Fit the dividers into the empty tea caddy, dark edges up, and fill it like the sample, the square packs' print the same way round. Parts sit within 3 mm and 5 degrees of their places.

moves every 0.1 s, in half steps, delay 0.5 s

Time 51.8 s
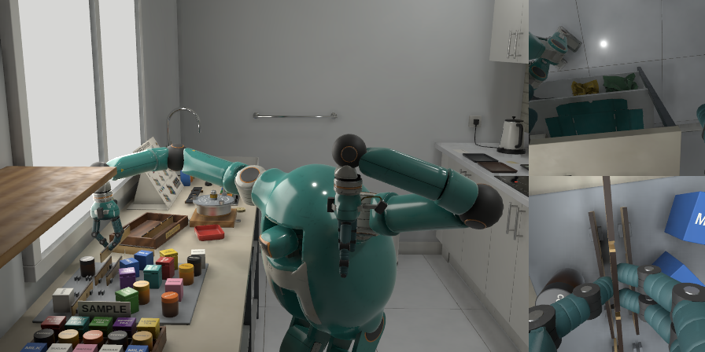C513 R378656682506600500599494492000t500491644i512506646m488506646e427594735 L544613541500600501481501402126t500575645i512426647m488426647e613583537

R505498624502508499500e536478518
R503500625502506499500e530488515
R503500625501506502500
R505500624503508501500
R505502615502506499500
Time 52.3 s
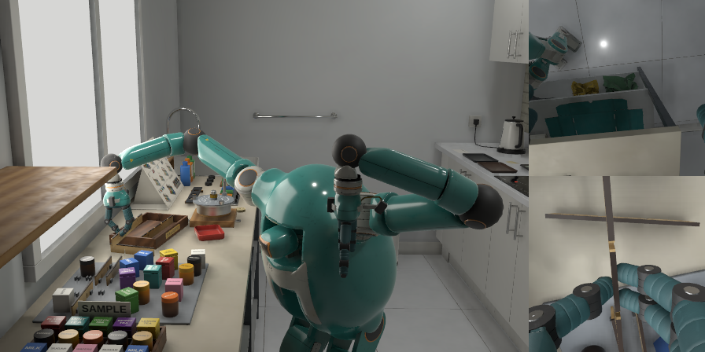C513 R379657716507600501599493485000t500491644i512506646m488506646e441582747 L544613541500600501481501402126t500575645i512426647m488426647e613583537

R503512589500504500500
R501524557501504502500
R500528528503502501500
R501524509
R500514500
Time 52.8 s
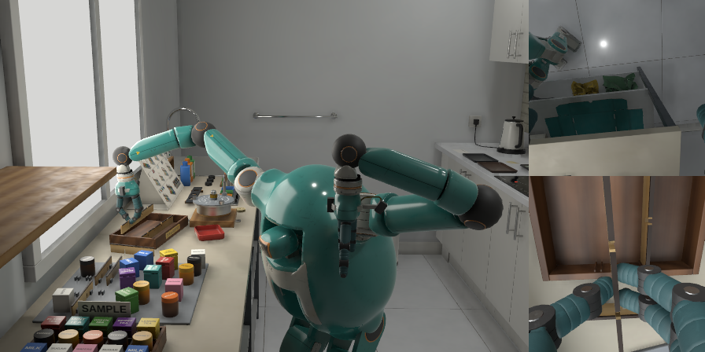C513 R380656750507600501597494478000t500491644i512506646m488506646e448578750 L544613541500600501481501402126t500575645i512426647m488426647e613583537

hold
hold
hold
R501502502499502498500
R500504504501506497500
